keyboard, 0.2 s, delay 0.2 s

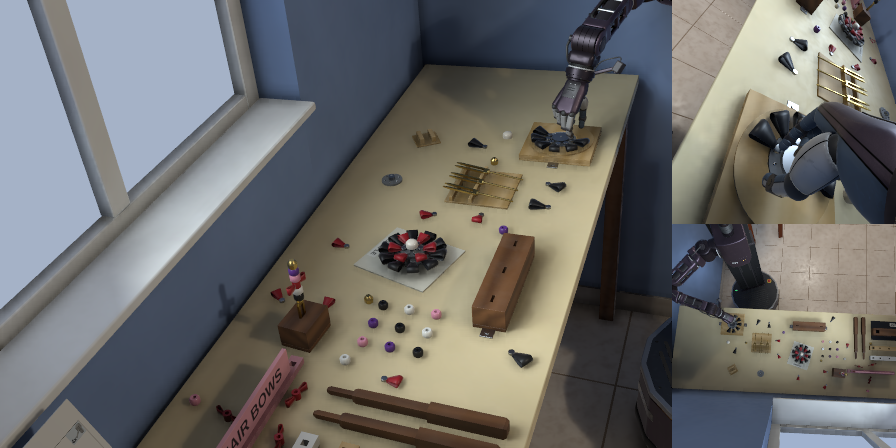R 432 977 1741, 13 98 13, -69 19 -70, 18, tips 12 18 104, 13 61 105, 6 37 62, -8 34 55, -18 33 50. Base. Camera 1021, -7 55 83, 99 13 0

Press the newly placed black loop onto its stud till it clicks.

> f6 x1
